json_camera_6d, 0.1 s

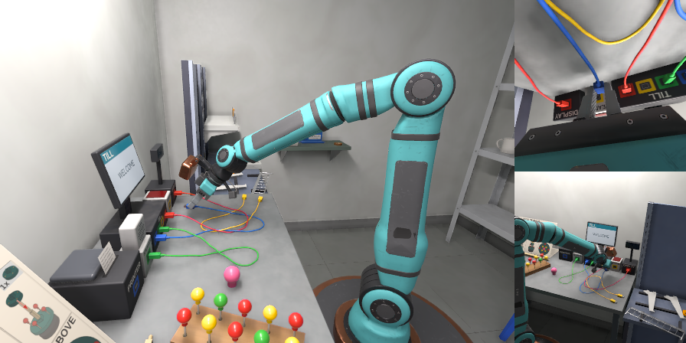R -231 114 931, -66 70 28, -4 35 -94, 16. Camera 1249, 3 -94 -34
{"arm": {"position": [-0.231, 0.114, 0.931], "rotation": [0.751, 0.629, 0.203, -0.036, 0.345, -0.938], "gripper": 0.016}}

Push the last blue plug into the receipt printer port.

{"arm": {"position": [-0.225, 0.123, 0.871], "rotation": [0.749, 0.625, 0.221, -0.009, 0.343, -0.939], "gripper": 0.000}}
